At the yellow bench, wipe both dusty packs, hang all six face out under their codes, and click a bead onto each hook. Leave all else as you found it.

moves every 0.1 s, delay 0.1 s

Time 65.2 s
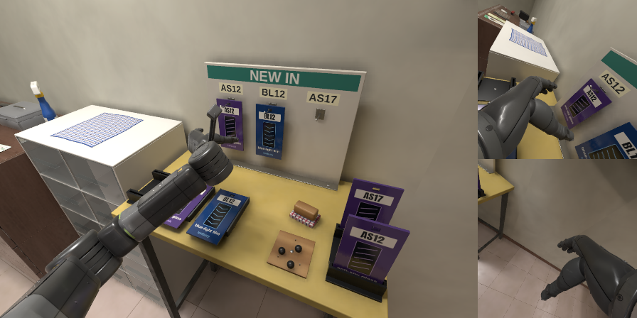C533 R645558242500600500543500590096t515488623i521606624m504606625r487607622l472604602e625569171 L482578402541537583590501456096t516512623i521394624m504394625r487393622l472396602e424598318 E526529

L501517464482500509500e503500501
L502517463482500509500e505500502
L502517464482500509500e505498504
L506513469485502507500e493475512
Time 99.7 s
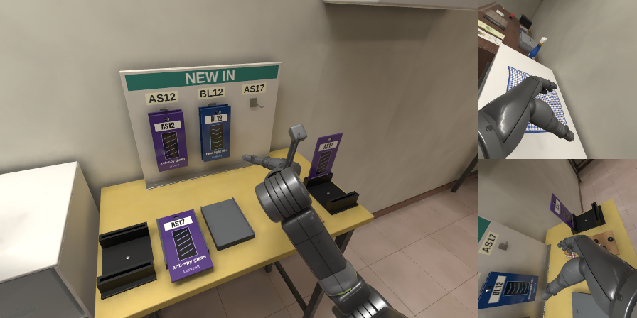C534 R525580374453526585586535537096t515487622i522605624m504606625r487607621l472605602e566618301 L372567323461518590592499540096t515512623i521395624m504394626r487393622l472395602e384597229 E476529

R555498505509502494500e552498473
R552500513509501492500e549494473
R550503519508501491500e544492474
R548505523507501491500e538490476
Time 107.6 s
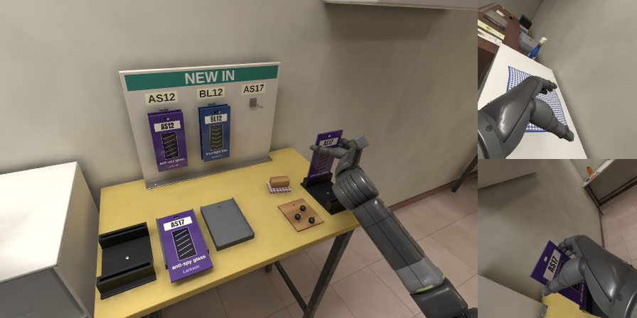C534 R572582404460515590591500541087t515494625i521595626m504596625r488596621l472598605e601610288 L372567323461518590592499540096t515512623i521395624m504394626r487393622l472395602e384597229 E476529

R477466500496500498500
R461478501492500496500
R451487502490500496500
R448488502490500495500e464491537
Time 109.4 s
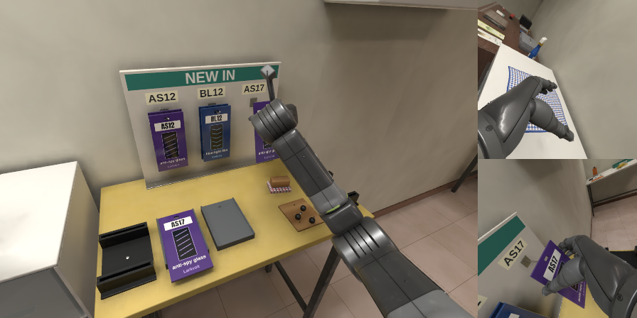C534 R526565411463546581591500542086t515494625i521595626m504596625r488595621l472594607e566594322 L372567323461518590592499540096t515512623i521395624m504394626r487393622l472395602e384597229 E476529

hold
hold
R499500506498498499500
R497502512495497499500
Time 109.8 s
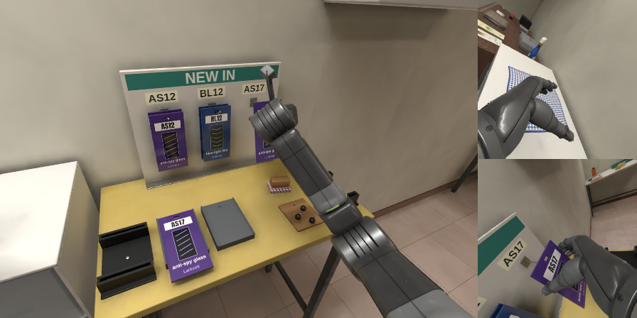C534 R526565412464546581591500541086t515494625i521595626m504596625r488595621l472594607e566593322 L372567323461518590592499540096t515512623i521395624m504394626r487393622l472395602e384597229 E476529

R496503513496498499500
R496505509t500518503r500496501
R497505507501500500500
R497505506502500501500
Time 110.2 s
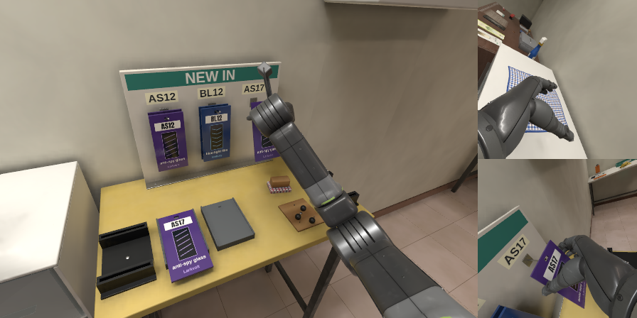C534 R524567417463551578590500543086t515494625i521595626m504596625r488595621l472594607e563591323 L372567323461518590592499540096t515512623i521395624m504394626r487393622l472395602e384597229 E476529

R497505507504500502500
R496505509506500503500
R495504511509500504500
R493502512511500505500e499505497
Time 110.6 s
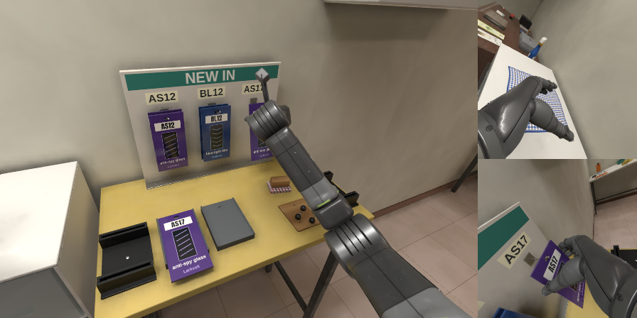C534 R523570420461546580590500543087t516494625i521595626m504596625r488595622l472594607e562593323 L372567323461518590592499540096t515512623i521395624m504394626r487393622l472395602e384597229 E476529

R493502513511500505500
R494501514511500505500
R494502513510500505500
R495501512509500504500
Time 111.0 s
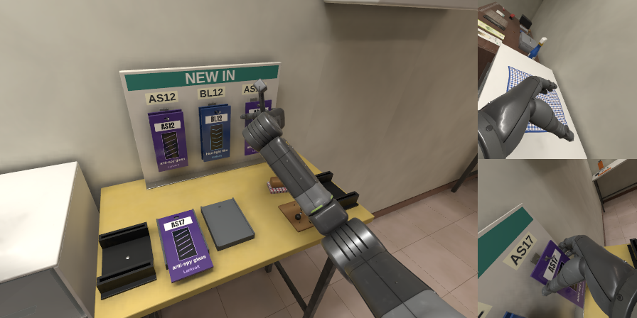C534 R520571427459530586590500543087t516494625i521595626m504596625r488595622l472594607e561595322 L372567323461518590592499540096t515512623i521395624m504394626r487393622l472395602e384597229 E476529

R497501506
R500499501502500501500
hold
R501498499t499517503r500497500
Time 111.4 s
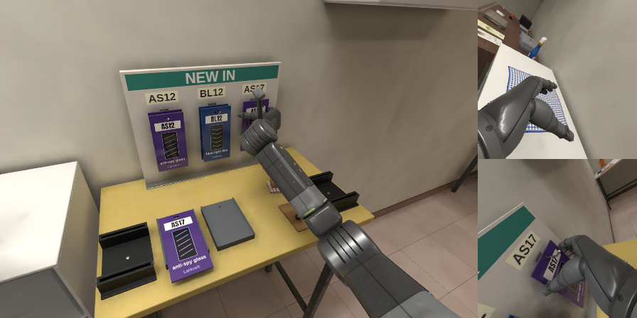C534 R518571430458522588590500544087t516494625i521595626m504596625r488595622l472594607e559596321 L372567323461518590592499540096t515512623i521395624m504394626r487393622l472395602e384597229 E476529

Rt499513502i500493501m500495500r500498500
Rt500504501i500498500m500498500r500499500
Rt500499500i500501500m500501500r500501500
Ri500502500m500502500l500502500
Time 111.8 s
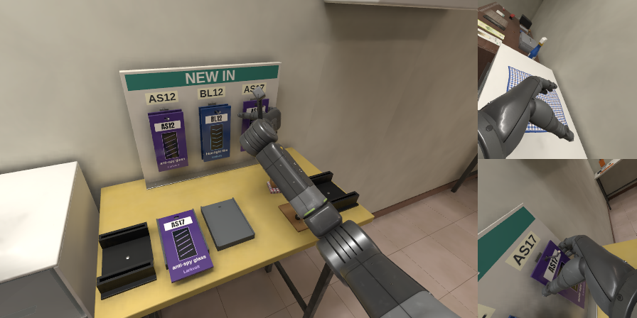C534 R518571430458521588590500543088t515493625i521596626m504596626r487595622l472594607e559596321 L372567323461518590592499540096t515512623i521395624m504394626r487393622l472395602e384597229 E476529

Rt500499500i500502500m500502500r500502500
Rt500499499i500502500m500503500r500503500l500503499
Rt500498499i500506499m500507500r500507500l500505498
Rt500497499i500507499m500508500r500509500l500508496
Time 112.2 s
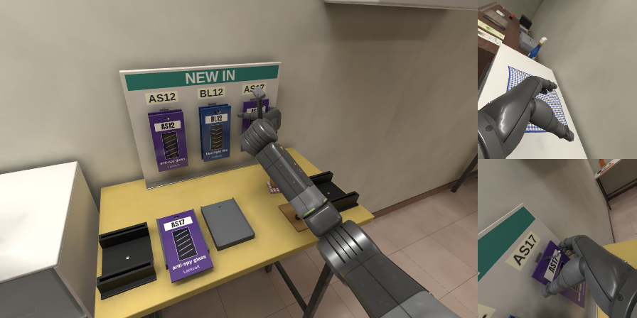C534 R518571430458521588590500543092t515492624i521599626m504599626r487598622l472596607e559596321 L372567323461518590592499540096t515512623i521395624m504394626r487393622l472395602e384597229 E476529

Rr500507500l500508495
Rt500498500
Rt500499500
hold
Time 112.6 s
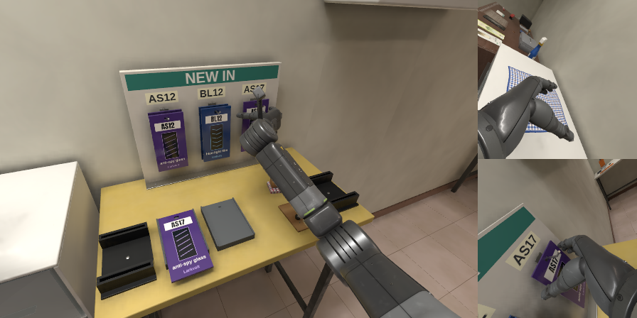C534 R518571430458521588590500543096t515488623i521605624m504606626r487606622l473602604e559596321 L372567323461518590592499540096t515512623i521395624m504394626r487393622l472395602e384597229 E476529

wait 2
R501499498
R503499494
R506499487i500501500
R512500474
R517501463e528515485
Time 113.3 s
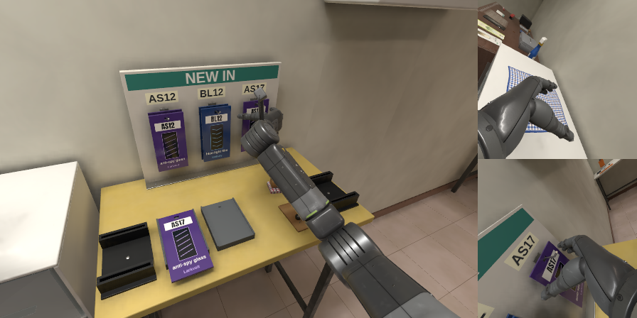C534 R519571428458522588590500543096t515488623i521605624m504606626r487606622l473602604e561597320 L372567323461518590592499540096t515512623i521395624m504394626r487393622l472395602e384597229 E476529

R522503461498500498500
R525505465495500497500
R527508474489500495500
R528509481484500493500
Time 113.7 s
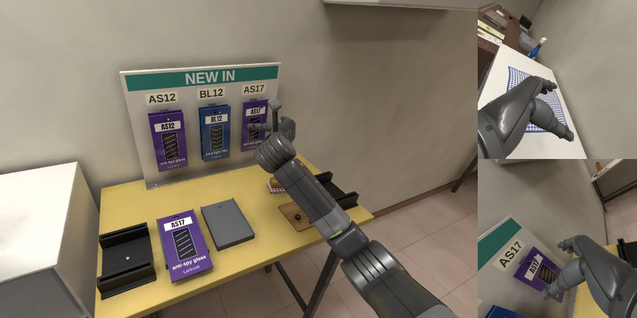C534 R526572415458524588590499543096t515488623i521605625m504606626r487606622l473602604e572603314 L372567323461518590592499540096t515512623i521395624m504394626r487393622l472395602e384597229 E476529

R527509484482500492500e522489500
R522510483482500492500e518488502
R510510477482500492500
R497511470482500492500
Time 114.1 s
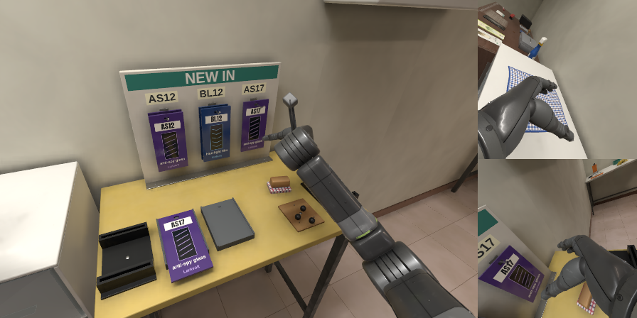C534 R538578406462549579590500543096t515488623i521605625m504606626r487606622l473602604e581600313 L372567323461518590592499540096t515512623i521395624m504394626r487393622l472395602e384597229 E476529

R481511464483500491500
R471510462484501492500
R472507469488501494500e477497510
R476502480492499496500e499478514
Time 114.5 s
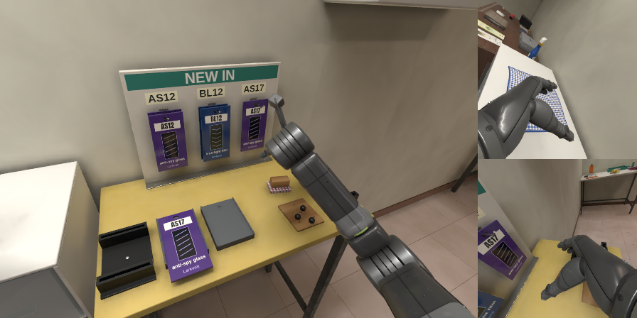C534 R535583393469568566590500543096t515488623i521605625m504606626r487606622l473602604e576599316 L372567323461518590592499540096t515512623i521395624m504394626r487393622l472395602e384597229 E476529

R482501485494499497500e523451519
R489503485494500498500e530436519
R492505485493501498500e521440514
R487505482492500498500e507446512
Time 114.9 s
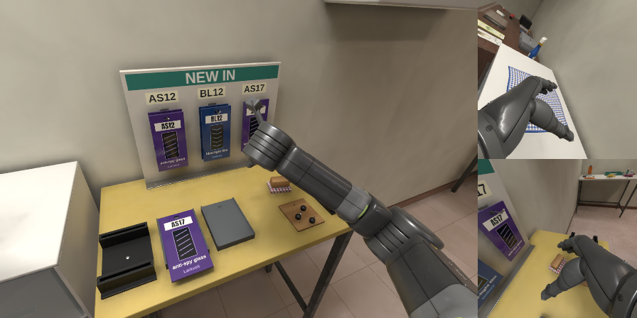C534 R525586384474578557590499543096t515488623i521605625m504606626r487606622l473602604e581583322 L372567323461518590592499540096t515512623i521395624m504394626r487393622l472395602e384597229 E476529

R480505477490500496500e496446513
R477507474489500495500e486447513
R473508470488500495500e475451512
R468510464485500494500e465455511
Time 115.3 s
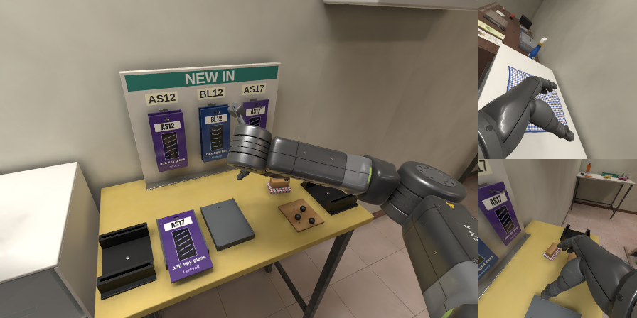C534 R518590375478586547591500542096t515488623i521605625m504606626r487606622l473602604e581561328 L372567323461518590592499540096t515512623i521395624m504394626r487393622l472395602e384597229 E476529

R465510460483500492500e456460509
R464510459483500492500e453468506
R463511458483500492500e448474503
R463513459483500493500e449479500
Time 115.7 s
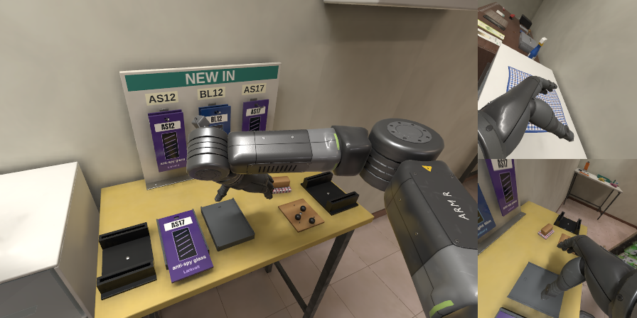C534 R505595359488595527591500542096t515488623i521605625m504606626r487606622l473602604e564544331 L372567323461518590592499540096t515512623i521395624m504394626r487393622l472395602e384597229 E476529

R463512459483500493500e447479496
R464512460483500493500e446478491
R464512460483500493500e445481487
R464512460483500493500e445486484
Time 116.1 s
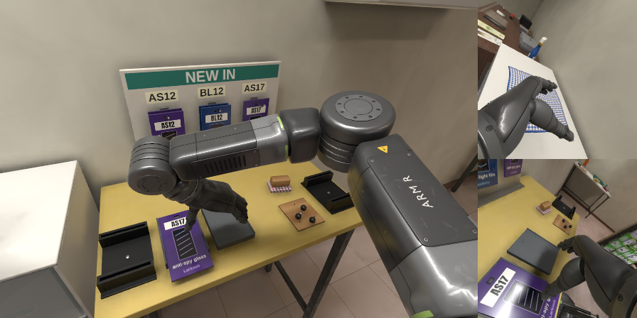C534 R490600341499600504591500541096t515488623i521605625m504606626r487606622l473602604e542535329 L373567323461518590592499540096t515512623i521395624m504394626r487393622l472395602e385597229 E476529

R472510468486500494500e456492486
R486504483e477496491
hold
hold
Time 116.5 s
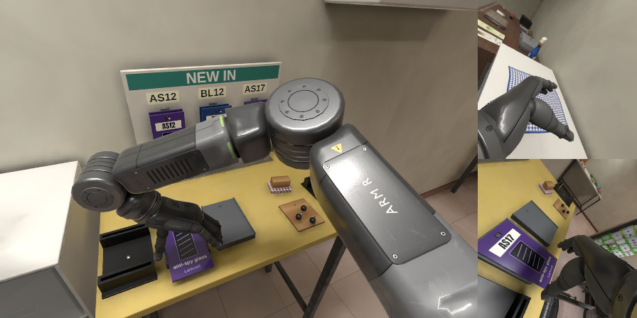C534 R479604328507599486591499541096t515488623i521605625m504606626r487606622l473602604e525531324 L373567323461518590592498540096t515512623i521395624m504394626r487393622l472395602e385597230 E476529

hold
hold
R501516500
R501532500
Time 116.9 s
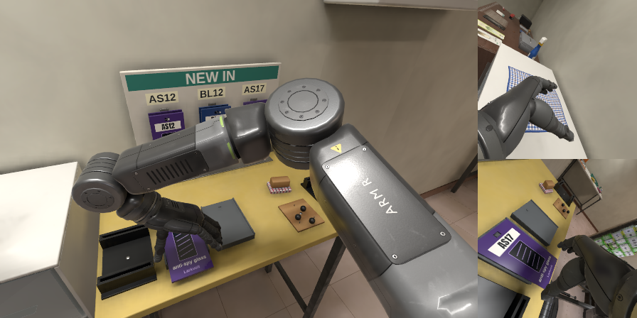C534 R478604328507599486591500541096t515488623i521605625m504606626r487606622l473602604e525531324 L372567323461518590592499540096t515512623i521395624m504394626r487393622l472395602e385597229 E476529

R502534500
R501522501
R501510500
R501503499
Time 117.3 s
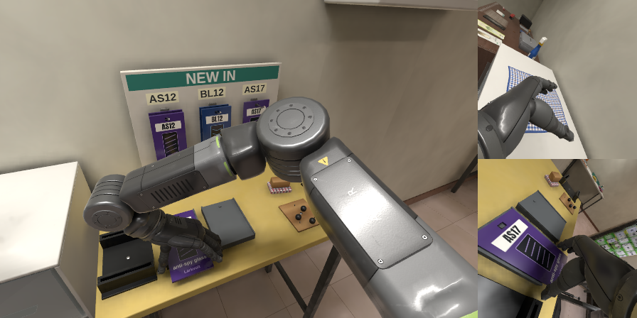C534 R479616328507599486591500541096t515488623i521605625m504606626r487606622l473602604e523538325 L372568323461518590592499540096t515512623i521395624m504394626r487393622l472395602e385597229 E476529

R501500499
hold
Rt500502501i501500500m500497500r500498500l499497502
Rt500504501m500495500r500495500l499495503
